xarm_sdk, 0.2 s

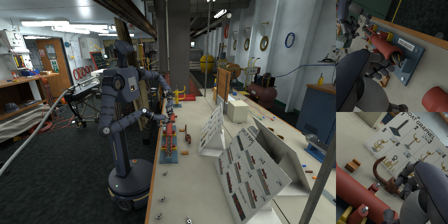R 411 -67 114, 37 11 -92, 85 35 38, 28, tips 16 17 106, 16 77 107, 6 44 74, -10 40 66, -22 39 60. L 387 213 107, 36 -8 -93, 12 99 -4, 64, tips 15 -7 125, 21 -86 125, 4 -87 125, -12 -86 122, -28 -89 109. Base. Camera 767 -1207 708, -26 89 -37, 96 26 -3
right.set_servo_cartesian([410.9, -66.9, 114.4, 157.5, 1.9, 111.8])
right.set_gripper_position(248)
right.move_thumb(16.0, 17.2, 106.5)
right.move_index(16.1, 76.6, 107.1)
right.move_middle(6.1, 43.7, 74.2)
right.move_ring(-9.9, 40.2, 66.0)
right.move_little(-21.5, 39.1, 59.7)
left.set_servo_cartesian([386.8, 213.4, 107.1, -177.7, 21.3, 173.8])
left.set_gripper_position(569)
left.move_thumb(15.4, -7.2, 124.7)
left.move_index(21.2, -86.3, 124.9)
left.move_middle(4.2, -86.6, 125.3)
left.move_ring(-12.3, -86.3, 121.9)
left.move_little(-27.7, -88.6, 109.2)
base.move(0.0, 0.0, 0.0)

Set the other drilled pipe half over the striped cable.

right.set_servo_cartesian([411.0, -13.8, 108.6, 158.6, 3.0, 116.3])
right.set_gripper_position(245)
right.move_thumb(16.1, 16.7, 106.2)
right.move_index(16.0, 76.7, 107.1)
right.move_middle(6.1, 43.6, 73.7)
right.move_ring(-9.9, 40.1, 65.6)
right.move_little(-21.2, 39.1, 59.2)
left.set_servo_cartesian([383.4, 231.1, 106.8, -180.4, 20.1, 163.8])
left.set_gripper_position(564)
left.move_thumb(15.5, -7.3, 124.8)
left.move_index(21.2, -86.1, 124.9)
left.move_middle(4.2, -86.8, 125.3)
left.move_little(-27.8, -88.6, 109.2)
